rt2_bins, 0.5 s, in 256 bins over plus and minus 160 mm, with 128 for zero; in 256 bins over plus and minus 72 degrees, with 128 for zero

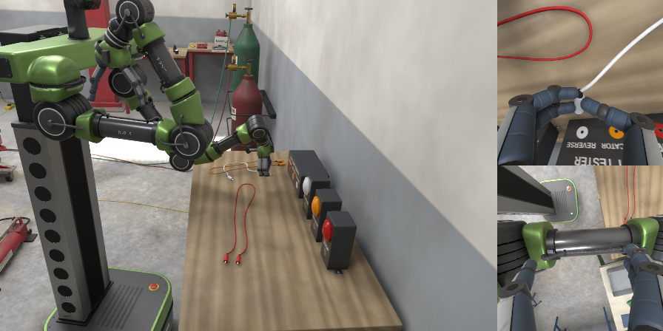R 253 -228 1309, 0 0 -100, 100 0 0, 126, tips 0 -75 146, 12 74 147, -12 74 147. L 648 260 864, 16 -17 -97, 20 97 -14, 3, tips 0 9 126, 12 -10 131, -12 -12 132. Base. Camera 717 -1168 1614, -9 89 -44, 99 13 5

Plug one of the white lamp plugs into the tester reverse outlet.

0 128 127 128 128 128 128 0 128 128 128 128 128 128 128 128 128 180 119 108 134 124 150 255 128 127 127 128 129 127 128 129 127 128 128 128
